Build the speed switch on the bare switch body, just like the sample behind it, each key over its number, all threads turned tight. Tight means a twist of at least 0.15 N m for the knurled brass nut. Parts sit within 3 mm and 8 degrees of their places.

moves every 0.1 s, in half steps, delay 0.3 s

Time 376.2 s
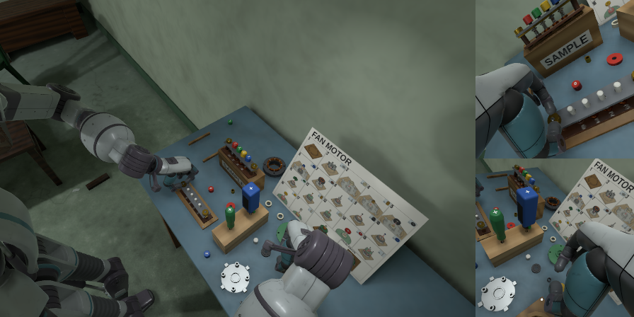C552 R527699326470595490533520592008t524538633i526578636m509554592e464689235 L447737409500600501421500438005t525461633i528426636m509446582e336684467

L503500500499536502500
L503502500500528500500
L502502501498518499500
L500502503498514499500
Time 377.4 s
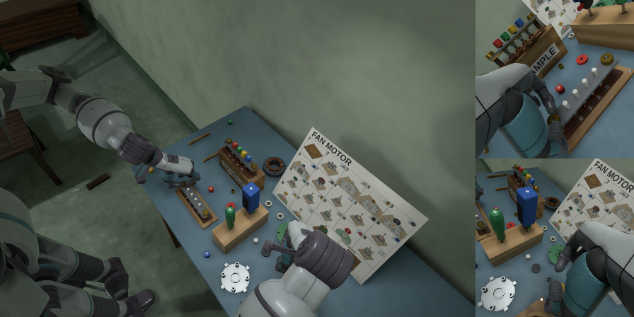C552 R527699326470595490533520592008t524538633i526578636m509554592e464689235 L448737409500600501403500475006t527461634i529426636m509444579e331673475

Lt500496498i500504498
Lt500501500i500499500
hold
Lt500501500i500498500
Lt500502500
Lt500504500i500496500
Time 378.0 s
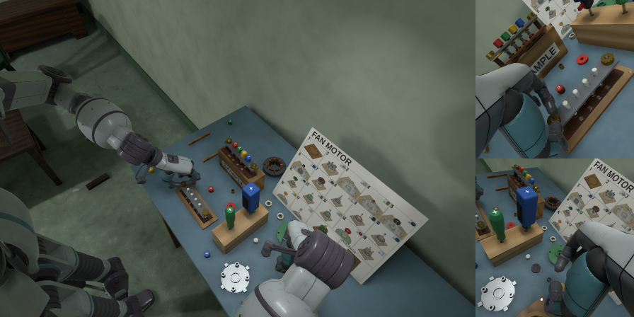C552 R527699326470595490533520592008t524538633i526578636m509554592e464689235 L448737409500600501403500475006t528462634i529426636m509444579e331673475

Lt499508502i499492500m500501505
Lt498504500i498493500m500500507
Lt497501499i497496499m500500507
Lm500500507
L501494496t498498499m499501506
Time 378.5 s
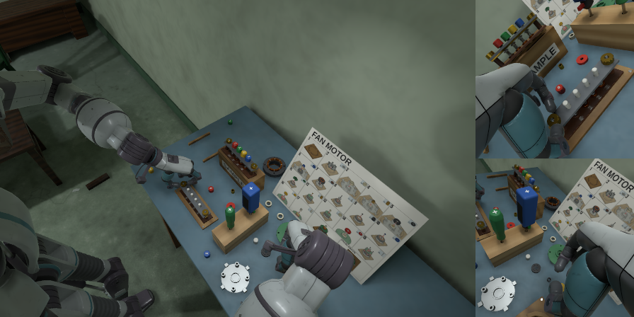C552 R527699326470595490533520592008t524538633i526578636m509554592e464689235 L448737409500600501403500475016t527468635i529419636m509445581e331673476

L500486490500504500500m499501506
L501474478500508500500
L502468467500512500500
L503466441500520500500
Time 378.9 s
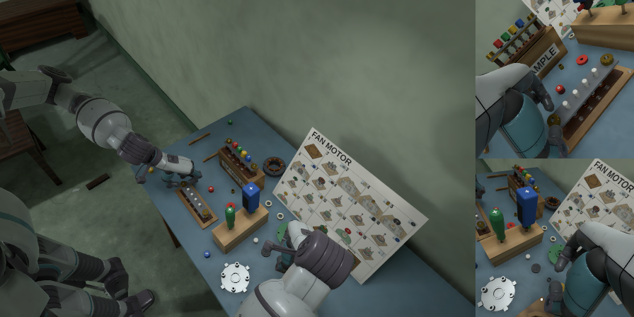C552 R527699326470595490533520592008t524538633i526578636m509554592e464689235 L448736408500600501403500476015t524467633i526417635m508445591e332673476

L506470416499530502500e547508497
L511482399499536502500e561516490
L517496394499538502500e569522483
L524508391499540502500e575528475
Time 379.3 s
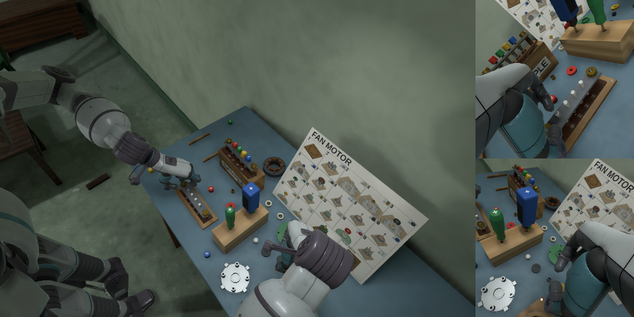C552 R527699326470595490533520592008t524538633i526578636m509554592e464689235 L448730400501600501401501486015t524466633i526417635m508445592e335673475

L534510394498542499500e584526472
L543512398498540499500e591522469
L549518400497540500500e596518465
L559520404497540500500e600510463
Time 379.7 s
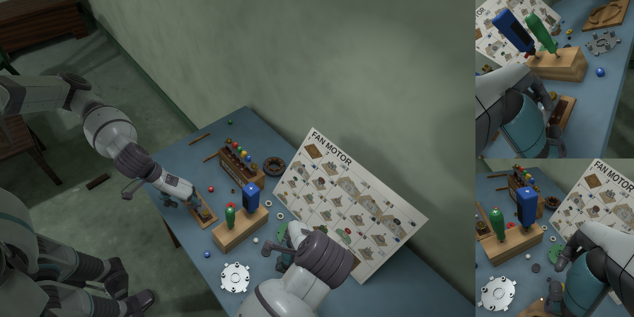C552 R527699326470595490533520592008t524538633i526578636m509554592e464689235 L451729378500600501401500514015t524466633i526417635m508445592e348677472

L560528413497540500500
L555538426497534500500
L547544445497526500500
L529542467498516499500
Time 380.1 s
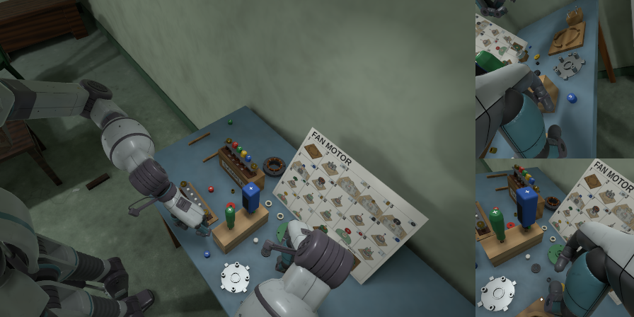C552 R527699326470595490532520592008t524538633i526578636m509554592e465689235 L463734356500600500410500544015t524466633i526417635m508445592e373681463

L516532484498508499500
L505518493
hold
hold
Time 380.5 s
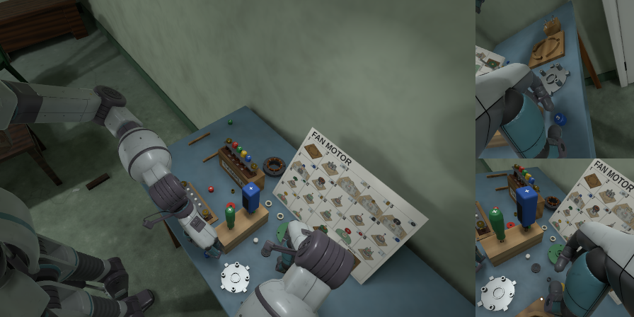C552 R527699326470595490532520592008t524538633i526578636m509554592e465689235 L469741348500600500417500555015t524466633i526417635m508445592e381683458

hold
L502502501
L503504500
L507508497
L508508496
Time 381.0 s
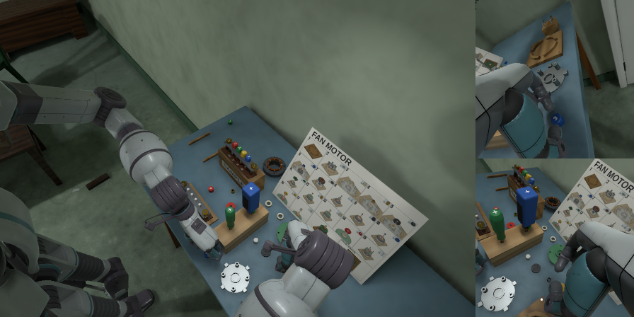C552 R527699326470595490533520592008t524538633i526578636m509554592e464689235 L470743347500600499417500556015t524466633i526417635m508445592e381684457

L508510496
L507510497
L504512498
L503510500
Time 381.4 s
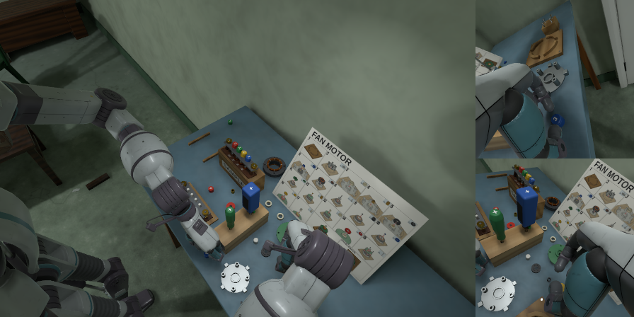C552 R527699326470595490533520592008t524538633i526578636m509554592e464689235 L471744347500600499417500556015t524466633i526417635m508445592e382684456

L501512498
L501512498
L500514500
L500512500
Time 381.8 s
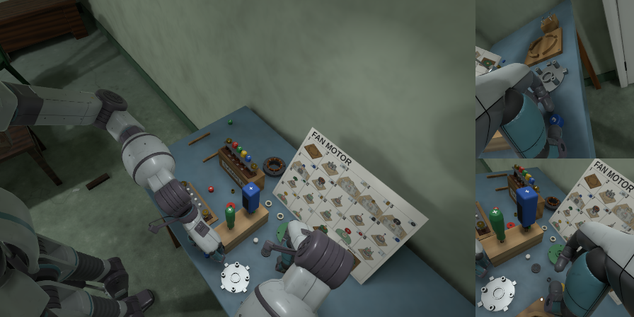C552 R527699326470595490533520592008t524538633i526578636m509554592e464689235 L472746346500600499417500556015t524466633i526417635m508445592e382685455

L499512502
L500512500
L500512500e502498501
L500498500e500500500
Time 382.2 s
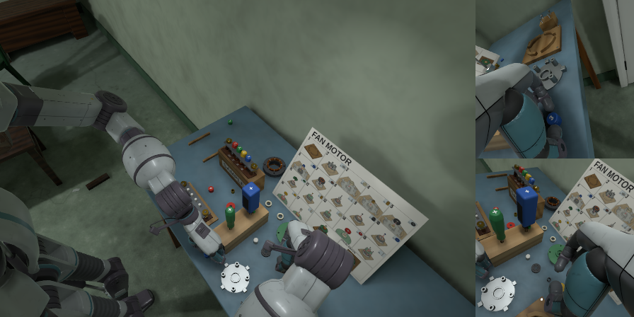C552 R527699326470595490533520592008t524538633i526578636m509554592e464689235 L472749346500600499417500556015t524466633i526417635m508445592e382686454

L499498502i499500502
hold
hold
hold
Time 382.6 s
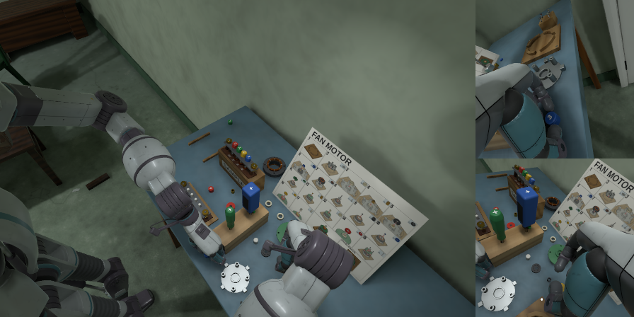C552 R527699326470595490533520592008t524538633i526578636m509554592e464689235 L472749346500600499417500556015t524466633i526417634m508445592e382686454

hold
Lt500498500i500503500
Lt500496500i501505500
Lt500496500i501505500
Lt500497500i501505500
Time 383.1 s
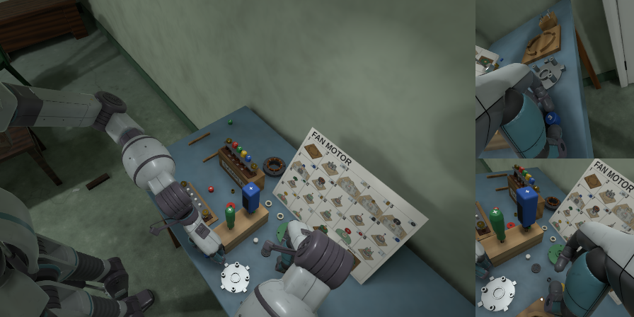C552 R527699326470595490533520592008t524538633i526578636m509554592e464689235 L472749346500600499417500556014t524466633i526418635m508445592e382686454

Lt500498500i500505500
Li500505500
Lt500501499i500501499
Lt500499499i500501499m501500497
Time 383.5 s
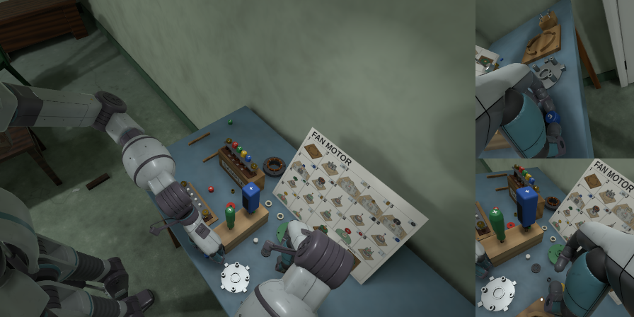C552 R527699326470595490533520592008t524538633i526578636m509554592e464689235 L472749346500600499417500556008t524462633i527423635m508445592e382686454

L500498500m501500496
L500490500t500496499i500503499
L499478502m500500496
L498462503m500500496
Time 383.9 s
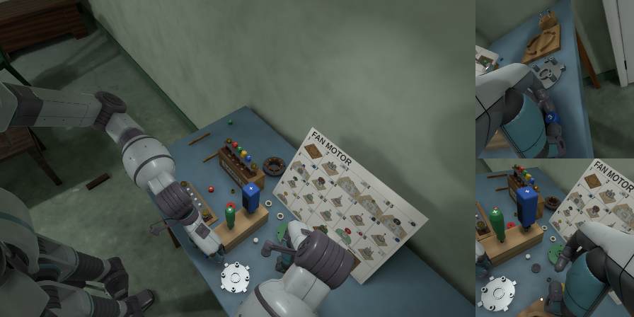C552 R527699326470595490533520592008t524538633i526578636m509554592e464689235 L472749346500600499417500556008t524463633i527425635m509445591e382686454

L494448508500496500500i501503499m500500496
L484438518500488500500t501497499m500500496
L473440535500478500500m500500496
L462450554502470501500e451492531
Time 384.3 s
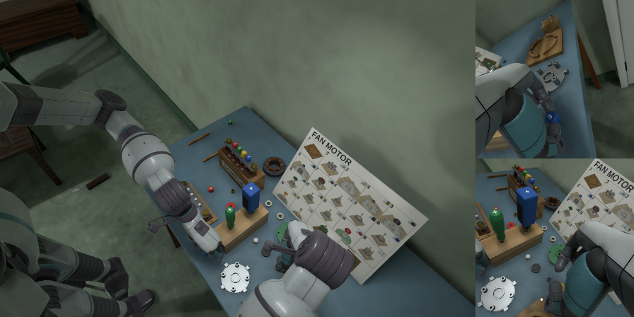C552 R527699326470595490533520592008t524538633i526578636m509554592e464689235 L472744347500600499417500556006t524462633i527425635m509445586e382685455

L460462567502464501500e439494530
L464474578502460501500e433496528
L473482582502458501500e435500525
L486490586502458501500e443498521
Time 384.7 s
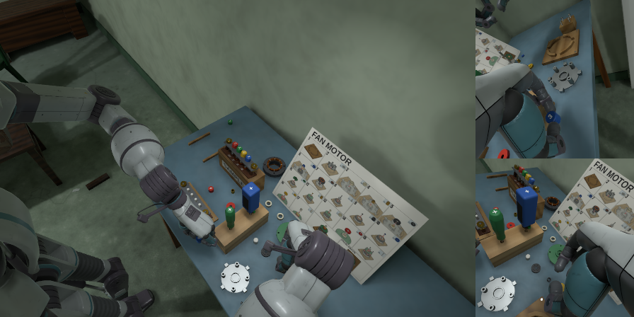C552 R527699326470595490533520592008t524538633i526578636m509554592e464689235 L466733355500600500409500541006t524462633i527425635m509445582e376683460

L500496586503460500500e452498515
L511504584503462500500e463498510
L514512574502464501500e472502505
L513518558502472501500e482504502
